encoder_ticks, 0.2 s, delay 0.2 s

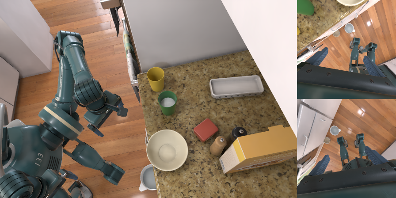R joints 138 9 -88 92 -42 96 -93, 286 38 129, 0 0 -100, 0 -100 0, 110. L joints 16 135 18 112 -35 101 -152, 270 317 143, 0 0 -100, 0 -100 0, 110. Torso joints 194. Camera 608 222 797, -36 32 -88, 81 57 -13
3618,2149,1045,3096,1571,3143,989,110,2229,3582,2251,3319,1649,3194,320,110,194

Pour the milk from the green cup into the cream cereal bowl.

3623,2148,1047,3087,1575,3149,985,110,2228,3586,2255,3309,1652,3201,317,110,184
